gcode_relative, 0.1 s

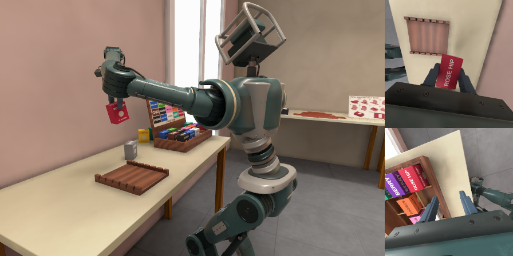R 446 -301 151, 0 -1 -100, -97 -25 0, 51. L 451 379 292, 0 1 -100, 99 15 0, 43. Base. Camera -417 816 405, 67 -71 -22, -72 -69 2

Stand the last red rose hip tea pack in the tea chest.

T2 G91 G1 X0.0 Y0.0 Z0.0 A0.0 B0.0 C0.0 S42.0
M100 (base) -3.3 4.6 -2.0
